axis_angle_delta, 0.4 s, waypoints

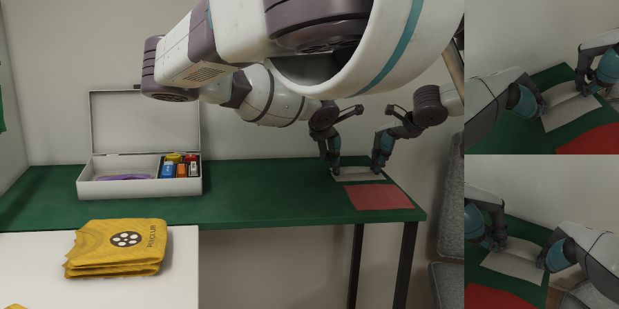R 583 -428 21, 8 26 -96, 91 -41 -4, 0, tips 22 49 154, 25 68 156, 9 54 92. L 632 -314 21, -16 -24 -96, -91 41 5, 0, tips 21 -48 154, 25 -67 155, 8 -54 93. Base. Camera -345 500 519, 84 -41 -35, -44 -90 -1

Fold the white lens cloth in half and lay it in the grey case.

right position: 0.0 0.0 0.6; rotation: 0.70 -0.68 -0.25 0.3; thumb: 0.1 1.2 -0.4; index: 0.2 -1.2 -0.4; middle: 0.0 0.0 -0.4
left position: 0.0 0.0 0.7; rotation: 0.24 -0.97 0.05 0.5; gripper: 0.0; thumb: 0.0 -0.6 -0.2; index: 0.1 0.8 -0.2; middle: 0.0 0.0 -0.5
base: -0.1 0.0 0.0
